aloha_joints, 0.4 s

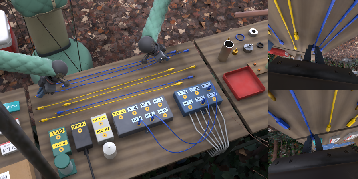R joints 105 32 -127 112 -93 97 -5, 667 -224 42, -9 -63 -78, 99 -14 0, 13. L joints 78 59 -91 105 -130 105 -52, 763 490 42, 9 63 -78, -99 12 -1, 13. Torso joints 576. Camera 1548 -171 1305, -46 27 -85, 47 88 2
[1.362, 1.036, -1.595, 1.834, -2.273, 1.827, -0.900, 0.12, 1.835, 0.554, -2.215, 1.960, -1.615, 1.702, -0.083, 0.12, 0.576]

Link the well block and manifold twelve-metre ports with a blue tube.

[1.414, 1.035, -1.441, 1.761, -2.098, 1.794, -0.788, 0.00, 1.917, 0.611, -2.087, 1.926, -1.549, 1.631, -0.002, 0.00, 0.577]
